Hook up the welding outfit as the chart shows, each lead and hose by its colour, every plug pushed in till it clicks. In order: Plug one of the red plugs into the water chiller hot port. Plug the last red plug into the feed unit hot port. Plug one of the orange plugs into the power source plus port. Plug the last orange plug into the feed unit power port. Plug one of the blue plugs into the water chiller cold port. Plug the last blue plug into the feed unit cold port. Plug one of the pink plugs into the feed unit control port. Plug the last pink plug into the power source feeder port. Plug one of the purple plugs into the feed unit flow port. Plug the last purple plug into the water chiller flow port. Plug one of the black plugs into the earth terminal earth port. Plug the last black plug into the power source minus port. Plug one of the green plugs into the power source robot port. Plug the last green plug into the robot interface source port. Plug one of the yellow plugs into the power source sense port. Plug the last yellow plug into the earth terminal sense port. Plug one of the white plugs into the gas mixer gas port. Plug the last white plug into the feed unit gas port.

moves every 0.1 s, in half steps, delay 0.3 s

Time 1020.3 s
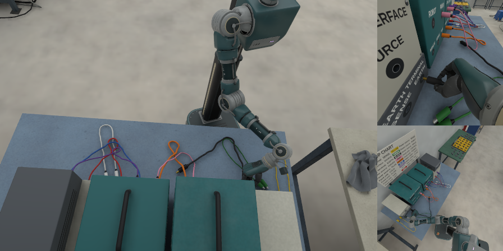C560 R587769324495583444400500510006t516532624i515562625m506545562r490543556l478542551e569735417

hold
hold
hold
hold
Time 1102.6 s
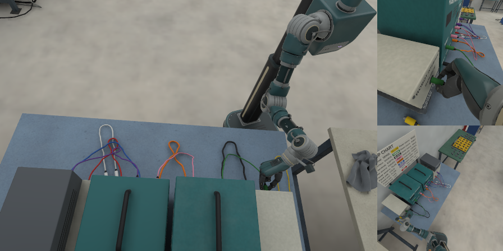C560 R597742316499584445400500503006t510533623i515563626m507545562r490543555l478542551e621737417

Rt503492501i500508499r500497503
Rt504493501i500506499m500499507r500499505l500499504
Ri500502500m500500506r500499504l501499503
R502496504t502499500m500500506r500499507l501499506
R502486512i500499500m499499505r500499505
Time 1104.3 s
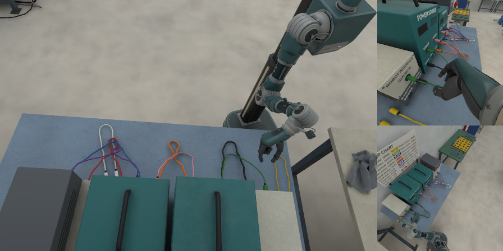C560 R598729344498584445400500503018t515524624i515570625m506543574r490540566l479539560e618744432

hold
R520516504496500500500
R544536506494502500500
R570546513
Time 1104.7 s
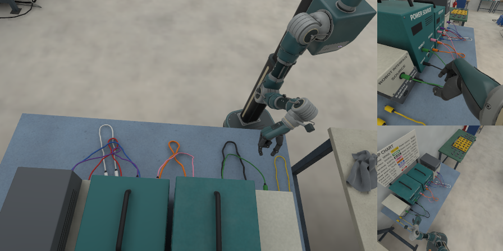C560 R598729349498584446400500504018t515524624i515570625m506543574r490540566l479539560e618744435

R586546517496502502500e538512538
R594544517e540510536
R592540509496500500500e544506524
R582536485e544500500
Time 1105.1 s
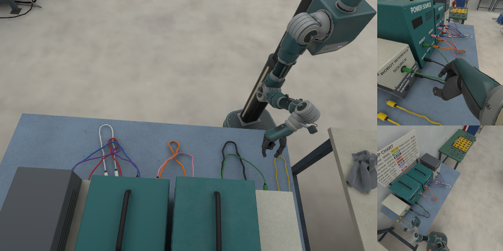C560 R609736350498583444400500505018t515524624i515570625m506543574r490540566l479539560e626747443

R568534459e538494474
R555530430498500500500e534488448
R545528412e531482434
R541528404498500500500e513476422
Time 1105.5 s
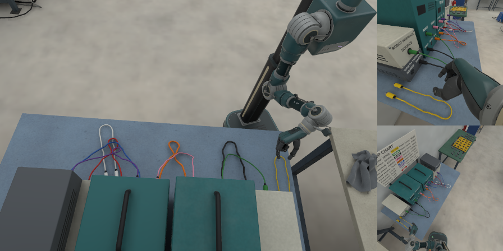C560 R627745349497581442400500505018t515524624i515570625m506543574r490540566l479539560e634747443

R537530406498500498500e495472416
R525540410e475468416
R515546414498500500500e465464418
R503548428e463464428
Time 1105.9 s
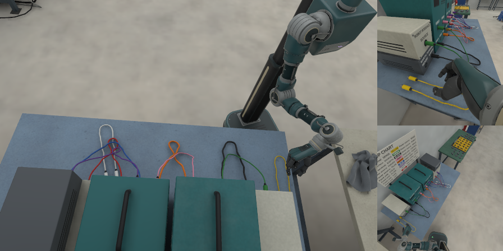C560 R636752330496581441400499505018t515524624i515570625m506543574r490540566l479539560e638743428

R496540444e468468444
R496524472500500498500e480480468
hold
hold
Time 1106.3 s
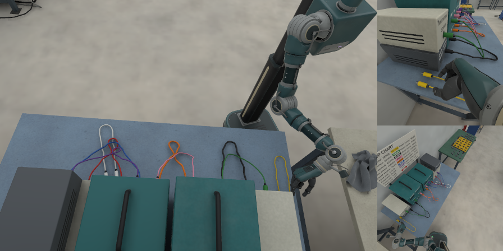C560 R639761314496580440400499506018t515524624i515570625m506543574r490540566l479539560e633737416

R500498502
hold
hold
R500508496e492492490
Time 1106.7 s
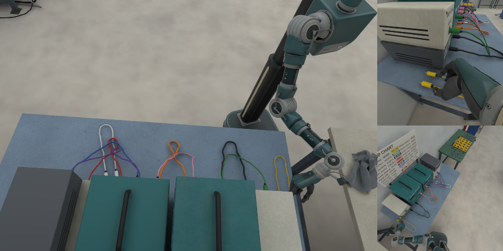C560 R639764310497580440400500506018t515524624i515570625m506543574r490540566l479539560e630735412

R500518488e488486482
R498528480e494484478
R496534478
R498534478
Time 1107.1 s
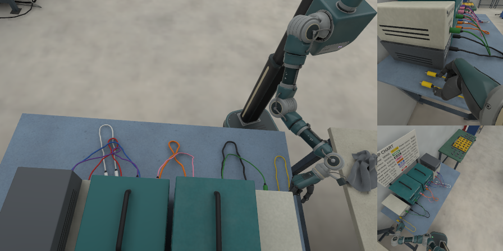C560 R639765309497580440400500506018t515524624i515570625m506543574r490540566l479539560e629733410

R500530480
R500526484
R498520488
R500514490
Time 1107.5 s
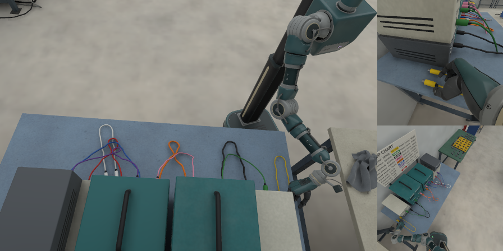C560 R638772304497580440400500506018t515524624i515570625m506543574r490540566l479539560e631731406

R500510492
hold
Ri500499500
Rt500506499i501493499m500500499l500500499
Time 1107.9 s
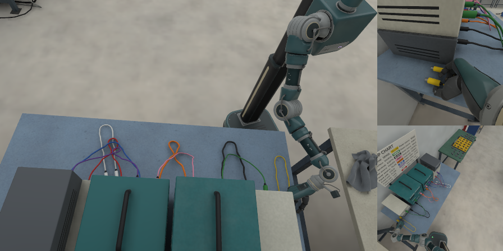C560 R638777300497580440400500506018t515524624i515570625m506543574r490540566l479539560e633729404

Rt501516496i502484496m500500497r500500497l500500498
Rt502526492i503475491l501500497
Rt502526491i503476490m500500497r500500497
Rt501516495i502485495m500500497r500500497l501501498
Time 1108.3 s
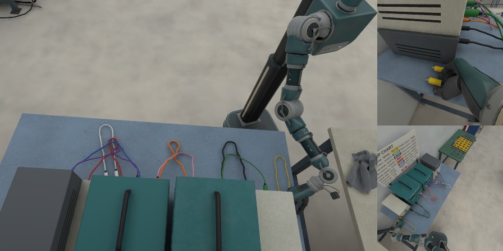C560 R638777300497580440400500506008t516530623i516562624m506543573r490540565l478539559e633729404

Rt500507498i501493498m500500497l501500498
Rt500506498i501493498m500500497r500500497l500500498
Rm500500497l500500498
Rt501510498i502490498m500500497r500500497l500500498
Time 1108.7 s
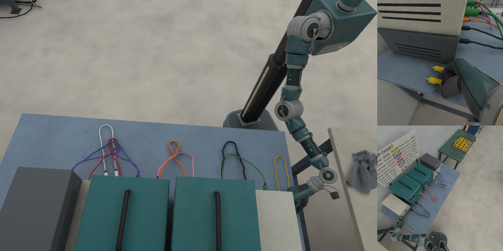C560 R638777300497580440400500505004t516533623i516561624m506543569r490540561l479540555e633729404

hold
R502488504m500500497r499501498l500501498
R502476506t500511497i501489496m500501498
R502464518
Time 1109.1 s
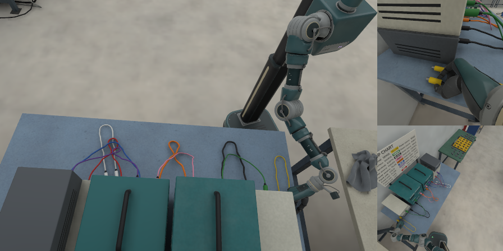C560 R638777300497580440400500506004t516533623i516560625m507543565r491540558l479540553e633729404

R502454538t501512496i502488496m500501499r500501499l500501499
R501448562
R503446580t501515495i502486495r500502499
R501442588498500500500t502518494i502482493e462530552
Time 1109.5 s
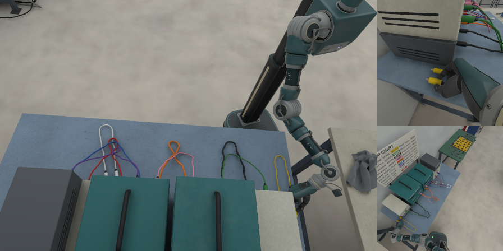C560 R638772302497580440400500505005t515533624i516560624m507544563r490541557l479541552e632730405

R495436586496500502500t502521493i503480492e458524548
R483430576492500502500t503524491i504477490e456518542
R475424568488498502500t503526489i505474488e456512538
R468418560486498502500t503527488i502473487e452506534
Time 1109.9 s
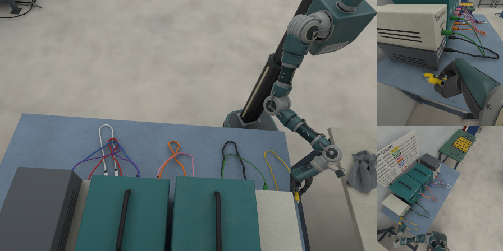C560 R638760319497580439400501505004t515533623i516560624m507545563r490543556l478542551e625737415

R466414558484500500500t506527489e468510536
R470414554484500500500e500518544
R476412550482498502500e530524548
R492410540480498502500e536518532
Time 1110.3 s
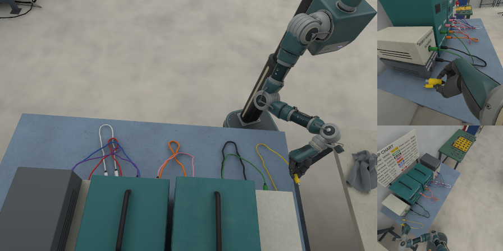C560 R631741334498573432400501504003t513534623i517560624m507545563r490543556l478542551e613740426

R508410528476496502500e524506504
R526408512474496502500e516496480
R540406502472494502500t507528488e518490464
R548404498472494502500t507525490i504477490e524486458
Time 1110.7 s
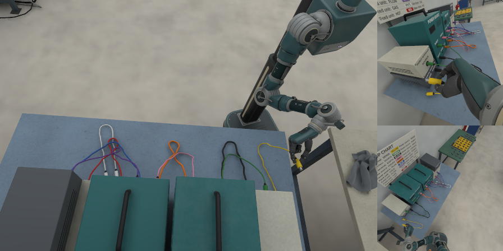C560 R629722342499563422400501502004t514534624i517560624m507545563r490543556l478542551e619744432

R548404500472494500500t505517494i502484494m500501499e526484456
R542404502472494500500t503512496i502490497e524482456
R532404502472498500500t501512496e524480456
R512404504472506500500i502489496m500500501e520476454
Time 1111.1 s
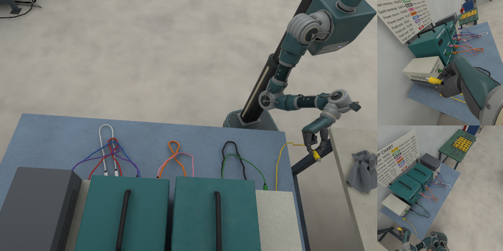C560 R636704341501548412400500498004t517533624i516560624m507545563r490543556l478542551e622742427

R492404506470512500500i502488496e512474452
R474406510470518500500e504472452
R466406510472522502500e502468452
R470406514472520502500t499511497e502464452
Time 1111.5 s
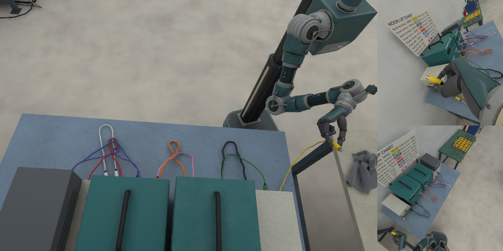C560 R641683341500530405400500500005t518533624i516561625m507546562r490543556l478542551e628737417

R484408516474516504500e506462452
R508410524476508504500e518462454
R530416530480502504500e530460458
R538428530484498502500e534464466
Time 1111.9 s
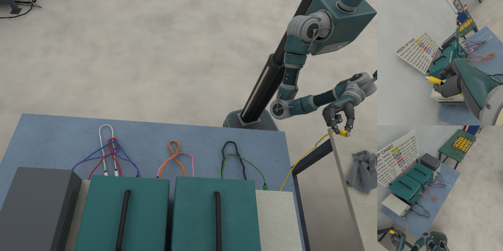C560 R634663342487510401401500513005t517533624i516561625m507545563r490543556l478542551e629731406

R536442526488496502500e530470474
R522466516492496502500e516484486
Re504496496
hold
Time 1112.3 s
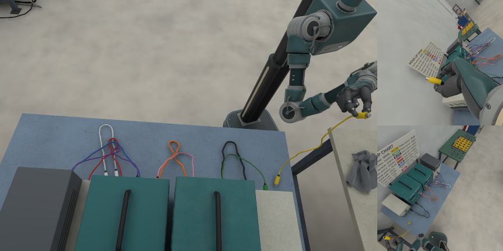C560 R640645348486496401401500514005t516533624i516561625m507545563r490543556l478542551e637721396

hold
R504500504
hold
hold
